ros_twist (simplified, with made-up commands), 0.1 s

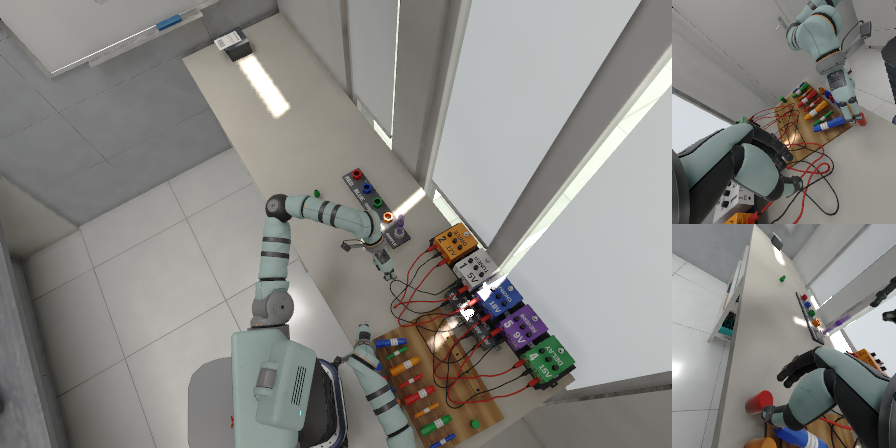R 364 139 69, -1 0 -100, 27 96 0, 34, tips 12 16 104, 18 63 105, 4 63 105. L 458 300 221, 0 0 -100, -50 87 0, 20, tips 12 -23 104, 18 -55 105, 3 -56 105. Base. Camera 358 -124 1509, -1 43 -90, 99 -14 -8

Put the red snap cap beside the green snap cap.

right_twist: {linear: {x: 0.004, y: 0.002, z: -0.082}, angular: {x: 0.00, y: 0.00, z: 0.00}}
right_gripper: {position: 0.034}
right_thumb: {thumb_x: 0.000, thumb_y: 0.000, thumb_z: 0.000}
right_index: {index_x: 0.000, index_y: 0.000, index_z: 0.000}
right_middle: {middle_x: 0.000, middle_y: 0.000, middle_z: 0.000}
left_twist: {linear: {x: 0.000, y: 0.000, z: 0.000}, angular: {x: 0.00, y: 0.00, z: 0.00}}
left_gripper: {position: 0.021}
left_thumb: {thumb_x: 0.000, thumb_y: 0.000, thumb_z: 0.000}
left_index: {index_x: 0.000, index_y: 0.000, index_z: 0.000}
left_middle: {middle_x: 0.000, middle_y: 0.000, middle_z: 0.000}
cmd_vel: {linear: {x: 0.000, y: 0.000}, angular: {z: 0.00}}
